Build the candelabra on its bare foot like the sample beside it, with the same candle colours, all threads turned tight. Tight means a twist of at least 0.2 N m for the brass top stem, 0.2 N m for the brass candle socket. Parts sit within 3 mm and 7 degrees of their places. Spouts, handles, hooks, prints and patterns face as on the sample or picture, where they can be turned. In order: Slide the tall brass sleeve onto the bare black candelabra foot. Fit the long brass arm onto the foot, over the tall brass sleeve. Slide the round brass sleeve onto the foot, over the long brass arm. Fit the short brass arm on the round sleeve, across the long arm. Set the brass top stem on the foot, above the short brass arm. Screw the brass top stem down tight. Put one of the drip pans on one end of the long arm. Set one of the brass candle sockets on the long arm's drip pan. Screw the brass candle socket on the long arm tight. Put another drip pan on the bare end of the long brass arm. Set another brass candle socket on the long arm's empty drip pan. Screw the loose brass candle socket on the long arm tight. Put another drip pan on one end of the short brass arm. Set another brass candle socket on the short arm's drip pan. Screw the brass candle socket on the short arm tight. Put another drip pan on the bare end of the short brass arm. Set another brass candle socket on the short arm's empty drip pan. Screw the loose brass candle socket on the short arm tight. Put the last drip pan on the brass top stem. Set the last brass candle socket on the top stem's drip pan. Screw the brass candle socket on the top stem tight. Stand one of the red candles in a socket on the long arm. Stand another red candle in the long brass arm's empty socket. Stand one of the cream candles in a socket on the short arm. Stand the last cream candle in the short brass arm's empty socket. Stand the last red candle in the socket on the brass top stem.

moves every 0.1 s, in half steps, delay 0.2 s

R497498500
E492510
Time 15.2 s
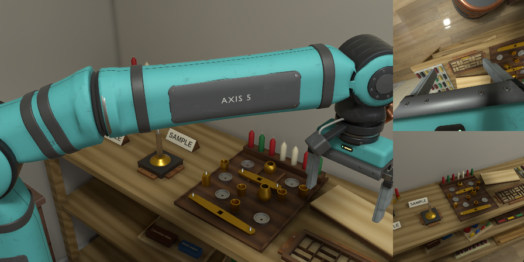C531 R557617385500600500430500571110

E474534
E447568
E421601
E402625
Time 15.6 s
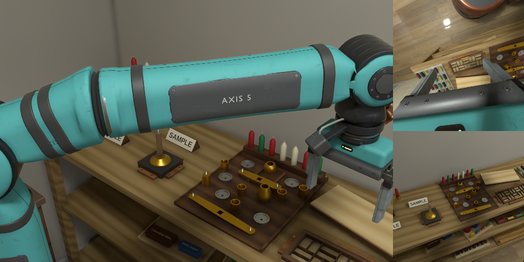C531 R557617385500600500430500571110

E396633
E403623
E423598
E452561
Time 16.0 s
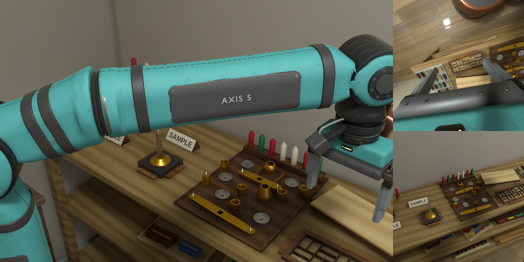C531 R557617385500600500430500571110

hold
hold
hold
hold
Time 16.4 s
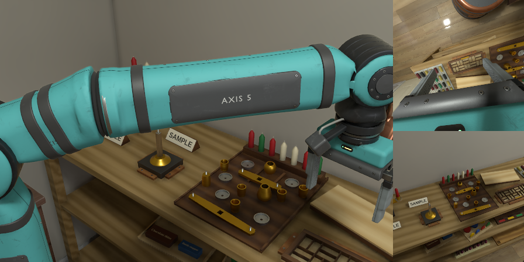C531 R557617385500600500430500571110

hold
hold
R493510518499502501460
R491524541497504503460
R485544572494508506461
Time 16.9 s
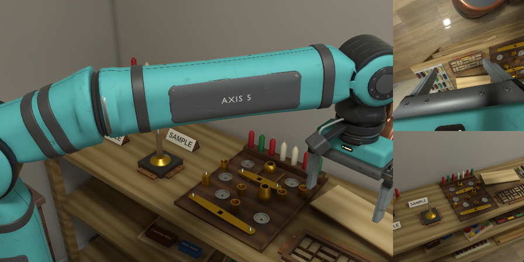C531 R557617385500600500430500571107

R484556592492510509500
R481564605490512510500
R481566610491512510500
R481566610491514511500
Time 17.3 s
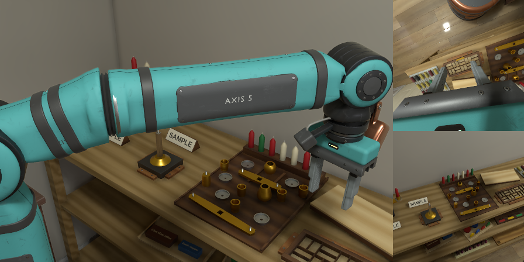C531 R555625397496600496434500575057

R480566608494514510500
R479568609494514511500
R482568609494512511500
R481568610493512512500
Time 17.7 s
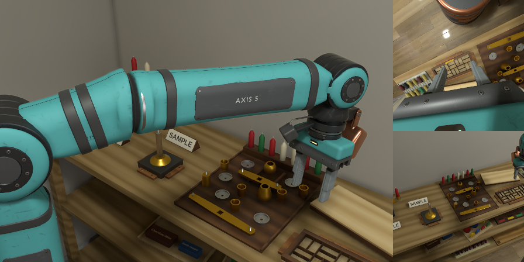C531 R552639419488599491441500581057

R480568611494512513500
R481566610494514513500
R480566611495514511500
R481566610495514511500
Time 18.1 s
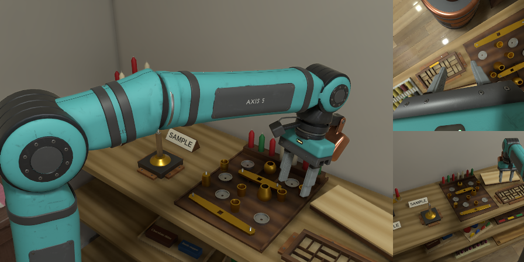C531 R548651439480597487447500585057

R479566611495512513500
R479566610493512512500
R481568610493512512500
R481566610496514512500
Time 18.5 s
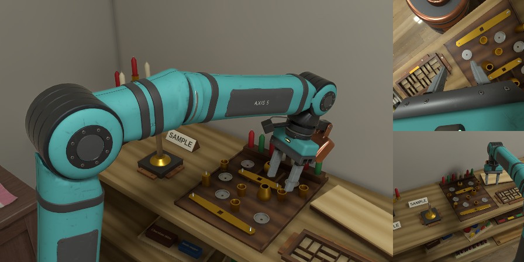C531 R546662456473595485453500588057

R481562605496512512500
R483552587498510510500
R488538565499508508500
R493520536
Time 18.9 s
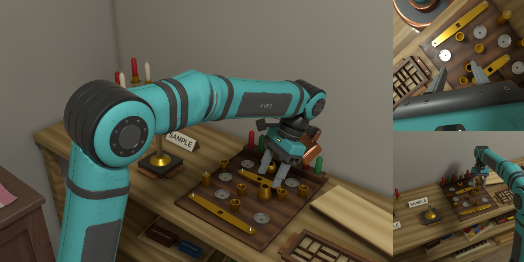C531 R543674476465592484460501591057

hold
hold
R498498499500500500500
hold
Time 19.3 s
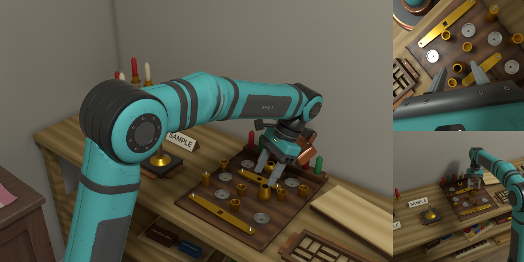C531 R541678482462591484462500593057

R501502498
R503514493
R505530489
R504550491
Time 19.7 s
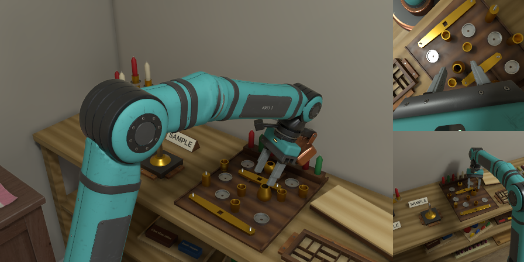C531 R542678482462591484462500593057

R502558494
R501554498
R499538497
R499520497
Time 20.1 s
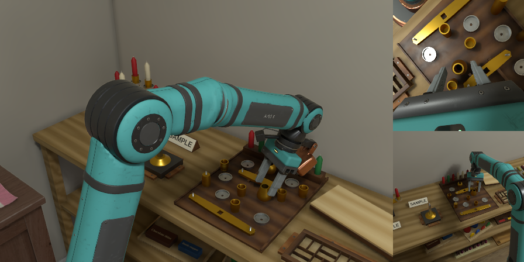C531 R542687481461591484462500593057

hold
hold
hold
hold
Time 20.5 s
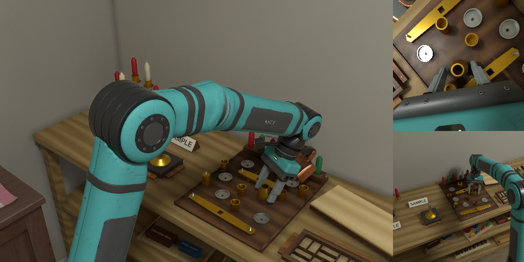C531 R542691481462591484462500593057

hold
R498496499
hold
R498494499
R498496499
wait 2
R498498499500502500460
R498498499500502500460
R499498497500500500460
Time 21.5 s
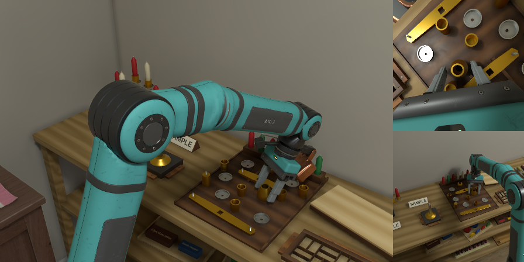C531 R542691481462591484462500593057

R499498497500500500490
R499498497500500500490
R498498499500500500490
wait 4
R496476500
R490452504
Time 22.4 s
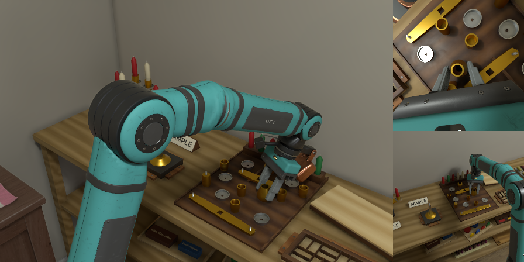C531 R542691481461591484463500593042

R467428517500502500500
R442420533500506500500
R417430547500508500500
R402442554500510500500
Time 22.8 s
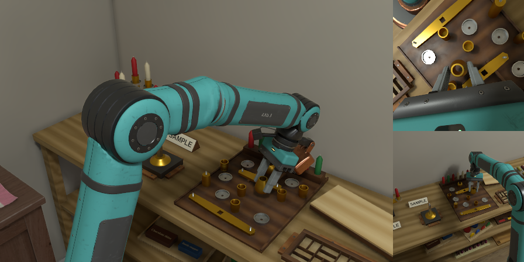C531 R539683482461591485463500593042

R395452559500510500500
R394456560499510502500
R393456561501510503500
R393458558501510503500
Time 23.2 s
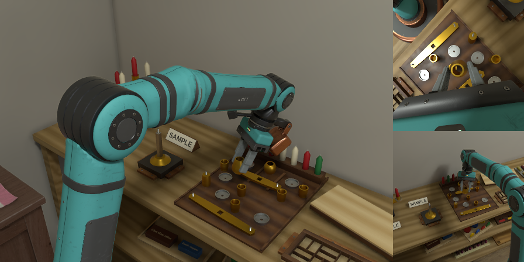C531 R522674492461591486469501595042

R392458559502510501500
R392456558500510500500
R392458560500510500500
R394458559500510502500
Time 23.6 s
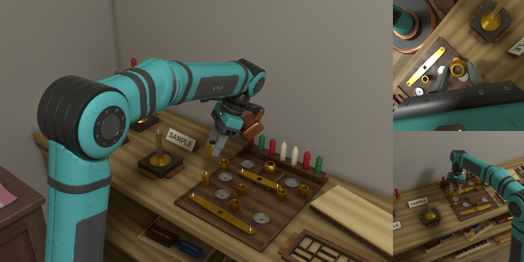C531 R504667503460591489474500597042

R393458560501510502500
R394456560502510502500
R393456559502510500500
R399458556500510500500
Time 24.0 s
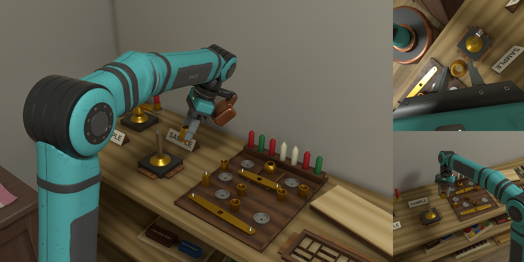C531 R485660514460591491480501598042

R417466546500508500500
R438474534500506502500
R465486519
R487496506
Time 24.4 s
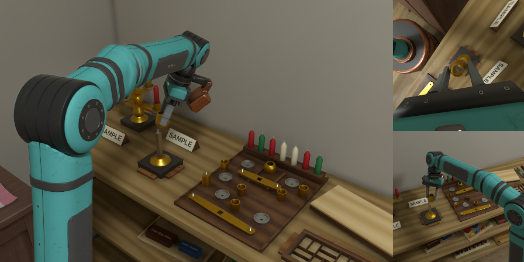C531 R468653523460591493485501599042

hold
R500498498
hold
hold
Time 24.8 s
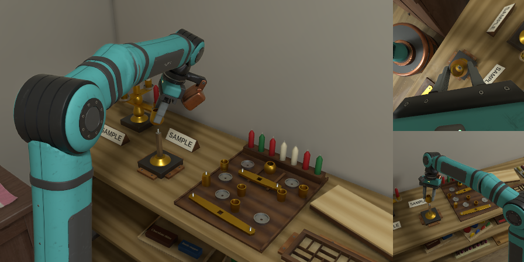C531 R465653525459591493486501599042

R501518496
R503538496502500500500
R503546496
R503538496
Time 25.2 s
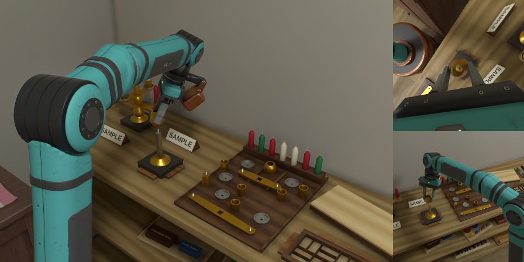C531 R465655525459591493486501599042

R501526496
R501524496
R500534498
R500548498
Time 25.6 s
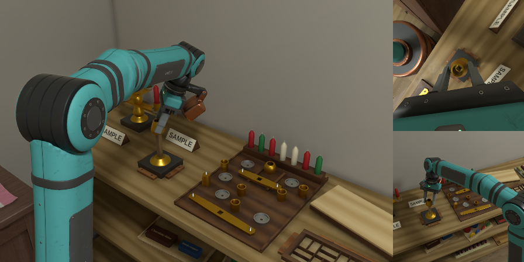C531 R465662525459591494486500599042

R500560498
R500564498
R501564496
R501562496
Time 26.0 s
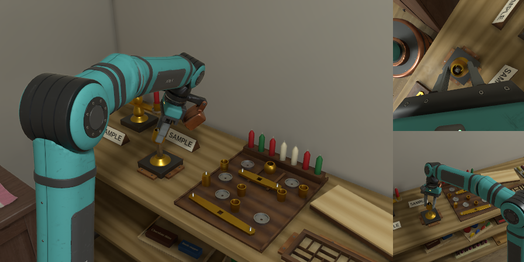C531 R465671525459591494486500599042

R501548496
R500532498
R500514498
hold
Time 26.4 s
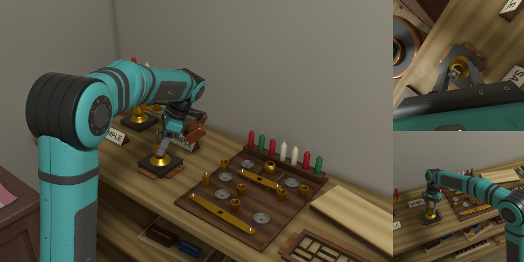C531 R465683525459591494486500599042

hold
R500500498500500500510
hold
hold
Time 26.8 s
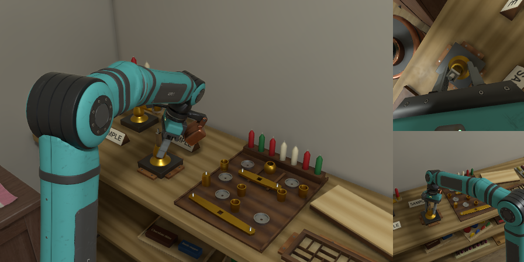C531 R465684525459591494486500599043

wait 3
R500492498
R500472498
R501446496
R501412494
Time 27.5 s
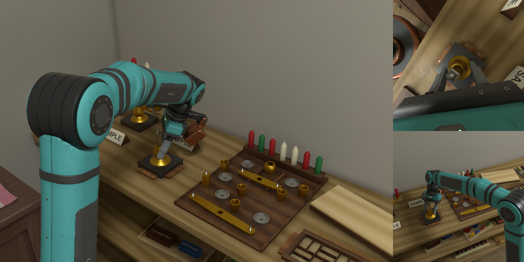C531 R465684525459591494486500599052

R503388492500502498500
R513378480501508496500
R525388465501516492500
R544430441501526488500
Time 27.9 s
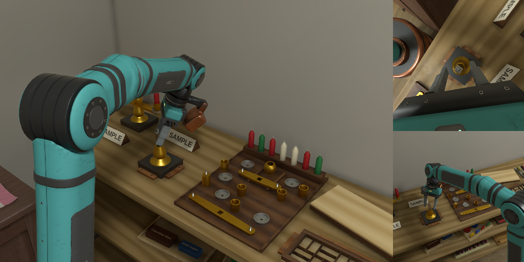C531 R466668524459591494487500599052

R557480423500534484500
R565522411499540482500
R568540408498542480500
R568546407497542480500
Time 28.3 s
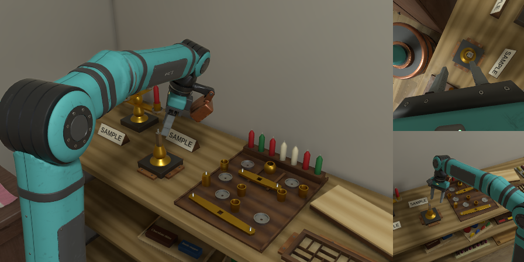C531 R475659512467594502507501600052

R568550406495540478500
R569550405494540479500
R568550405492540479500
R569548403491542480500
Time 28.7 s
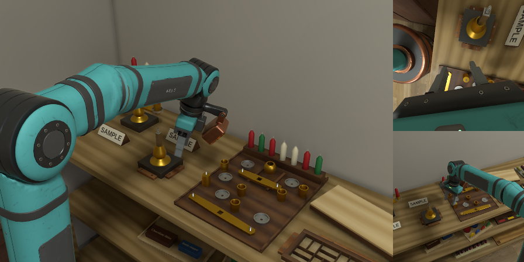C531 R486667498478597506529501596052

R569548403490542480500
R568548403489540481500
R567548407488538484500
R556542421490534485500
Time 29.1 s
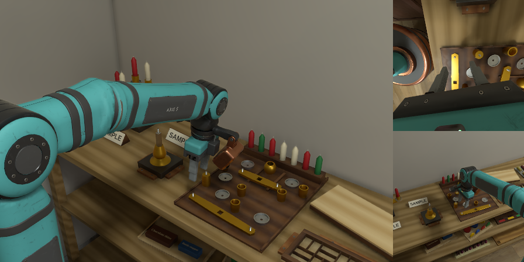C531 R498675481491599505552501585052

R542530436492526489500
R523516462494516492500
hold
hold
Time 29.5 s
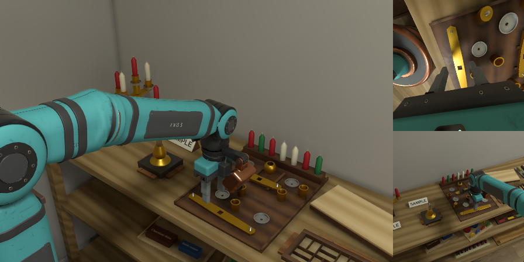C531 R507682468499600501568500574052

hold
hold
R500512500501500499489
R500528500
R500546500
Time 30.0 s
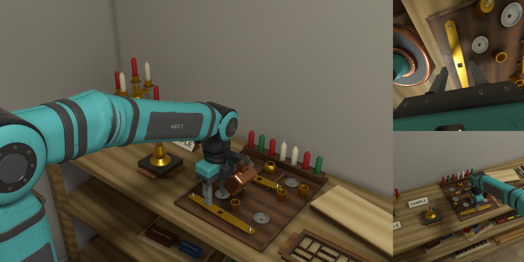C531 R508683467500600499569501572052

R499550499
R499544499
R499532499
R499518499501498499500
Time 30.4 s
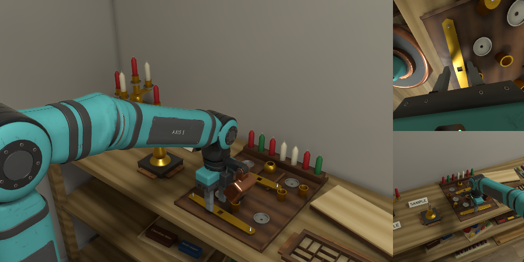C531 R508690467500600500569500572041

hold
hold
hold
hold
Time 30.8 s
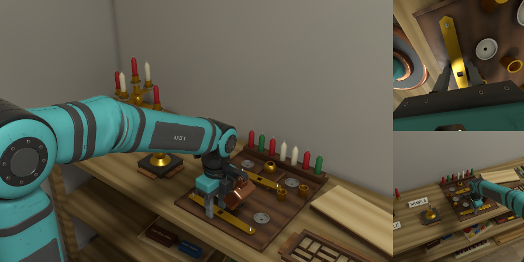C531 R508694467501600500568499573041

R499498499500500500460
hold
hold
hold
hold
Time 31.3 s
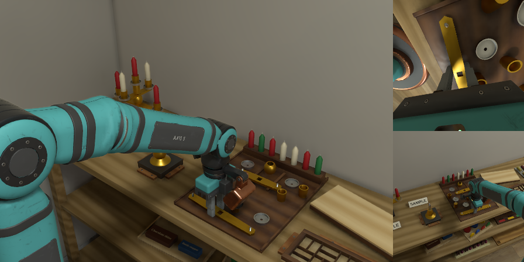C531 R508694467501600500568499573028

hold
R497478503
R490456510
R474432527
R453422547
R437426564500498500500
